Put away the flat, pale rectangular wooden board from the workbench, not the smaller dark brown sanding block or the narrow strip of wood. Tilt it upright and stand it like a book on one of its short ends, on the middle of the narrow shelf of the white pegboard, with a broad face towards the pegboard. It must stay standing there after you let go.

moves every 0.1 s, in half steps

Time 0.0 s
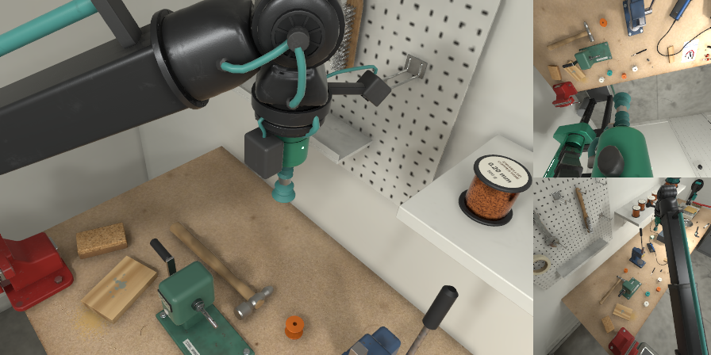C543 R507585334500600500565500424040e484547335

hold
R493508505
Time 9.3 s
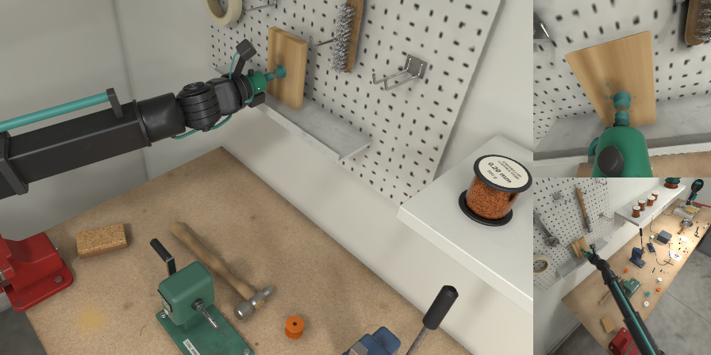C543 R510614449576500565565499424000e451617408

R500504500
R500506500
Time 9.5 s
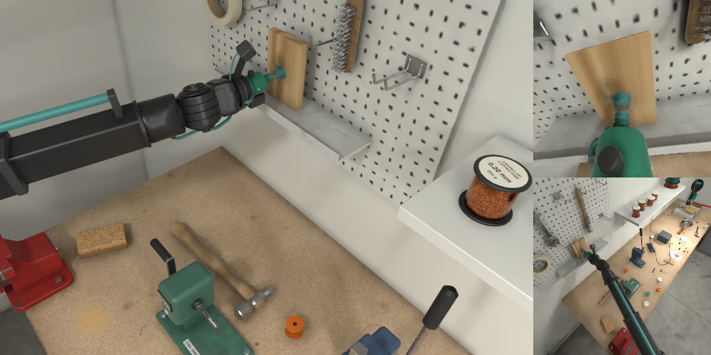C543 R511615449576500565565499424000e451618408

R500506500
R500506500
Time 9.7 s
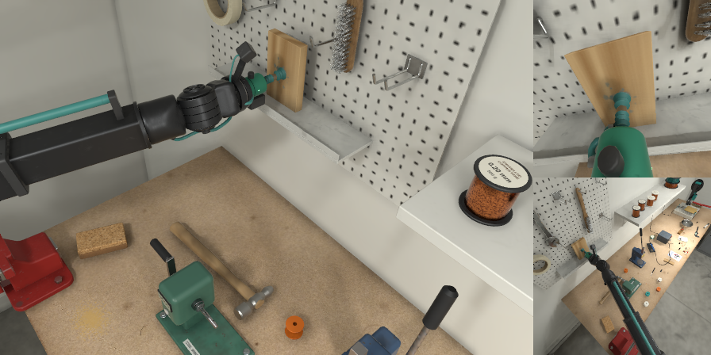C543 R511615449576500565565500424000e451618408

R500506500
R500500500
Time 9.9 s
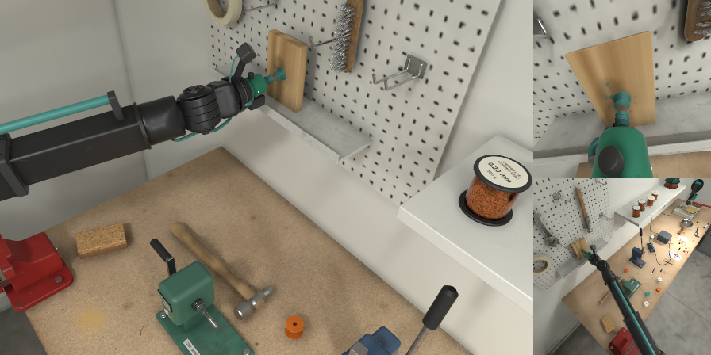C543 R511615448576499565565500424000e451619408

hold
hold
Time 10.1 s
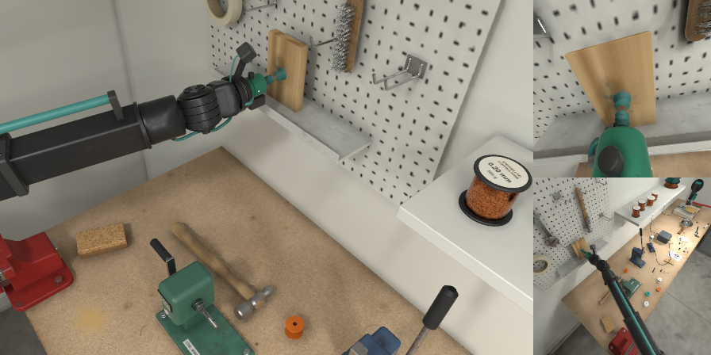C543 R511615448576500565565500424000e451618408

hold
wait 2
R500500500500500500530
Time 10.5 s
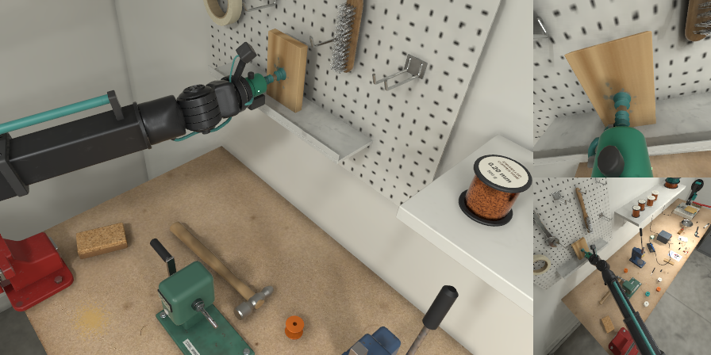C543 R511615448576500565565500424000e451619408

hold
hold
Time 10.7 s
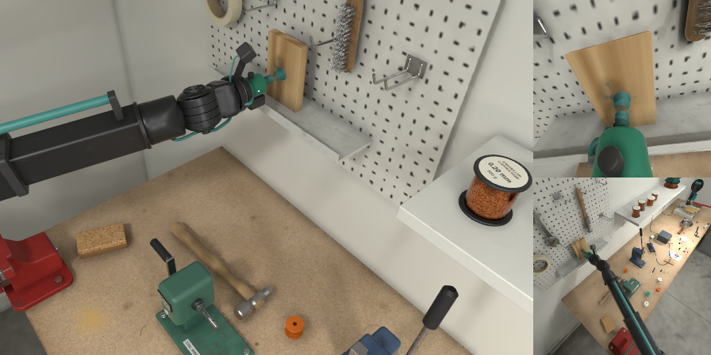C543 R511615448576500565565500424000e451619408

hold
hold
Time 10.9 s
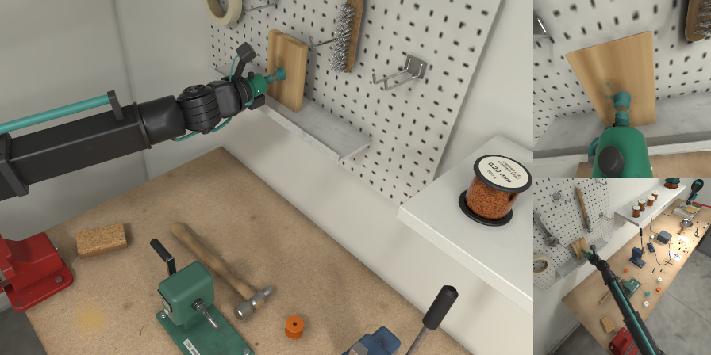C543 R511615448576500565565500424040e451619408

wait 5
R498500500
R495500495
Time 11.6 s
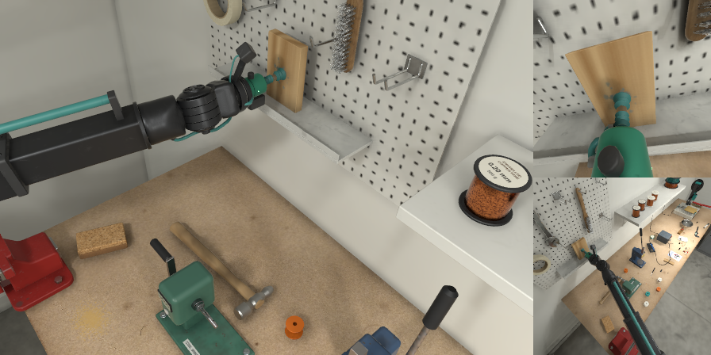C543 R510615448576500565565500424040e451619408

R489498491
R476498481
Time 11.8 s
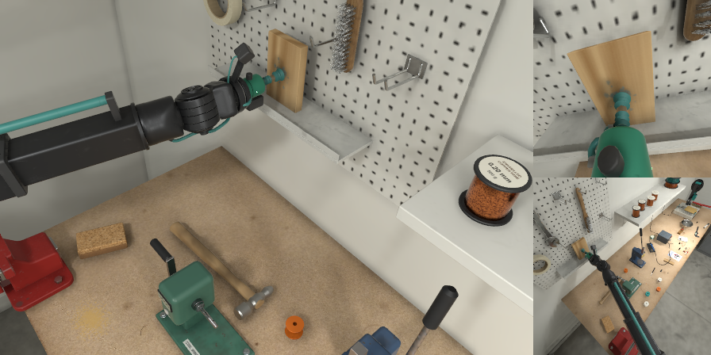C543 R509615447576500565565500424040e450618407

R464500469
R447500455
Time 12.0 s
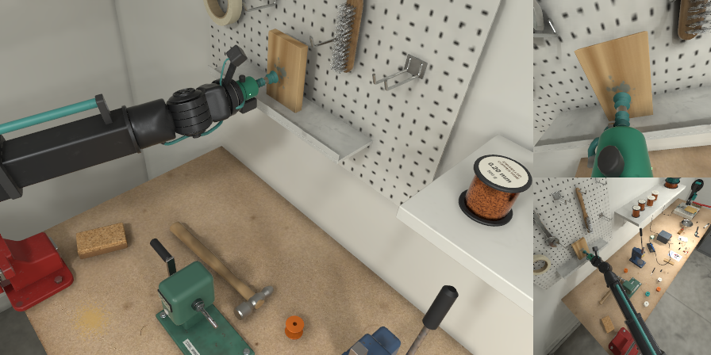C543 R505615444576500565565500424040e446619404

R438500446
R437500443
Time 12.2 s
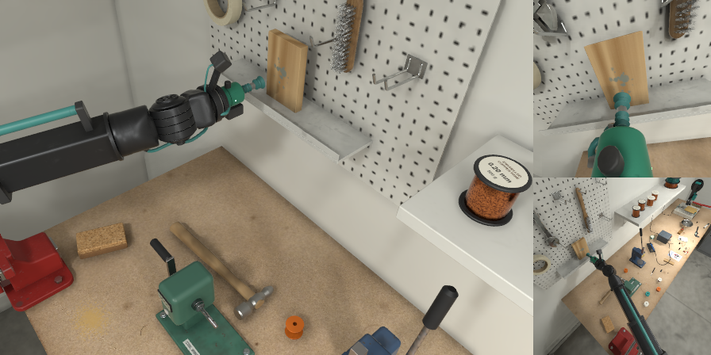C543 R499615438576500565565500424040e439619399

R440500446
R453500460
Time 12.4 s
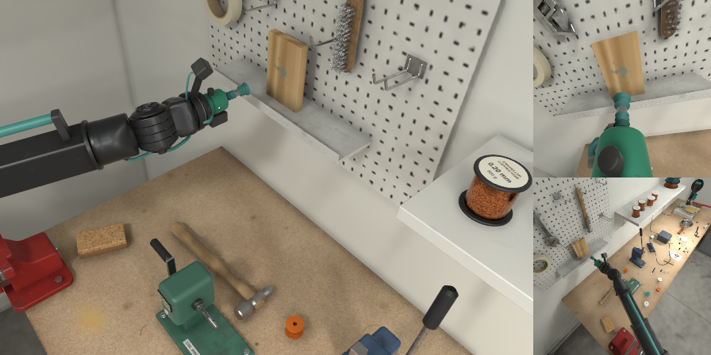C543 R492615432576500565565500424040e432619393

R469500474
R487500488
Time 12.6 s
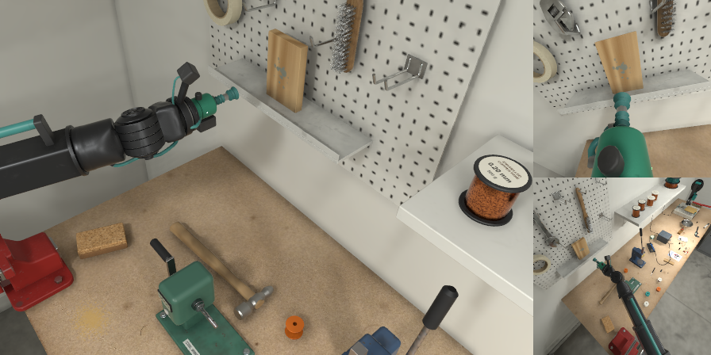C543 R488615429576500565565500424040e428619390

R497500496
hold
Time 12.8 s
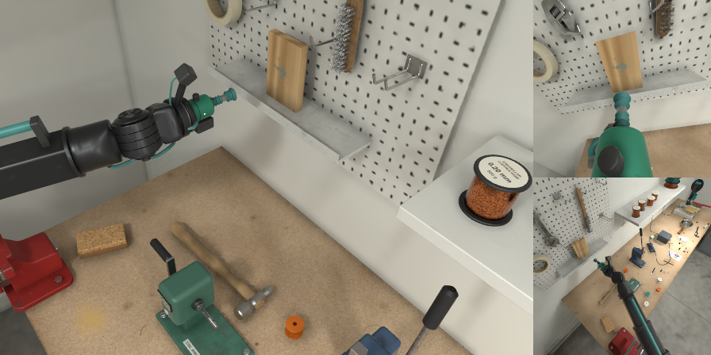C543 R488615429576500565565500424040e428619390

hold
hold
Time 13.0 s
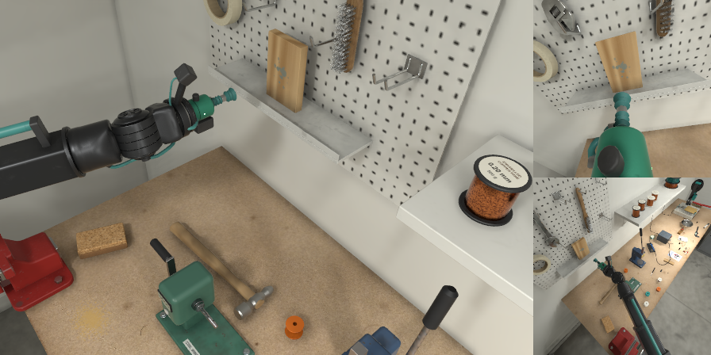C543 R488615429576500565565500424040e428619390

hold
hold
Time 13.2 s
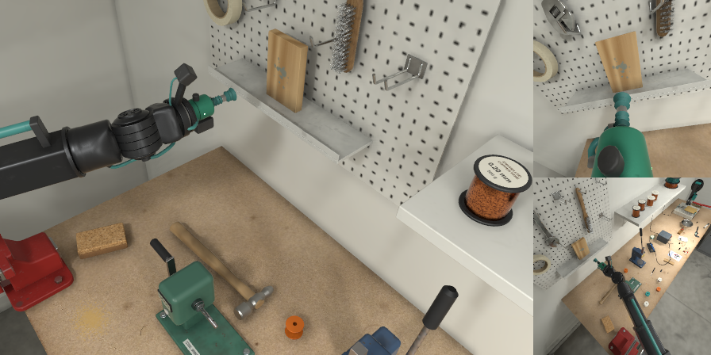C543 R488615429576500565565500424040e428619390

hold
hold
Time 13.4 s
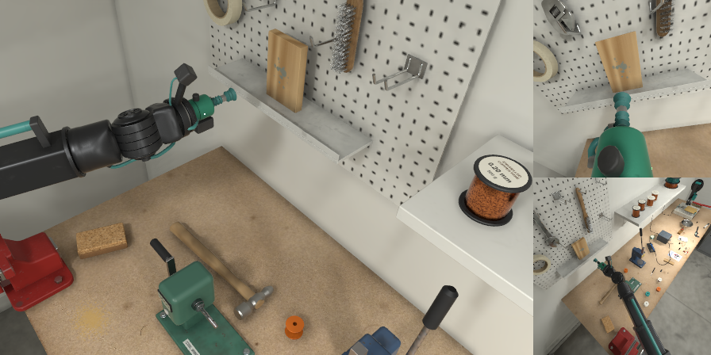C543 R488615429576500565565500424040e428619390

done
